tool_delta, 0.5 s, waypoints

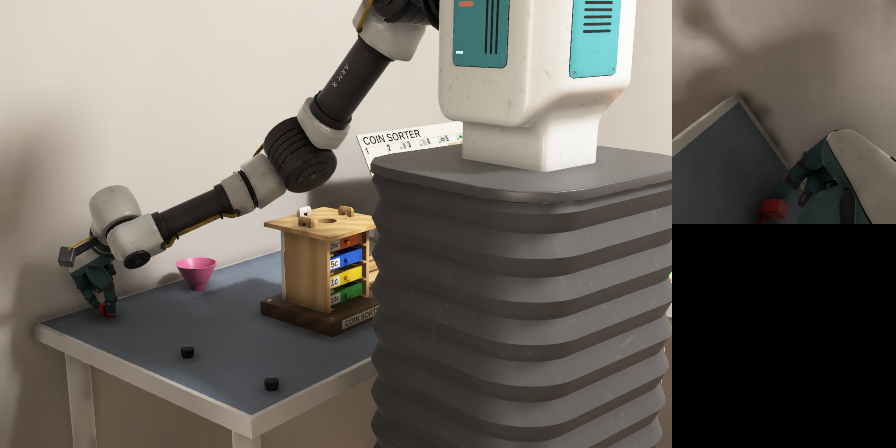R -417 494 1390, 17 95 26, -83 0 55, 11, tips 15 28 124, 15 65 126, 6 43 74, -10 40 66, -22 39 60. Base. Camera 516, 0 24 97, 100 1 0

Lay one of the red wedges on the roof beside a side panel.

R500500500500500500489t499507500i501489500m499500500r500500499l501500500 B500500500
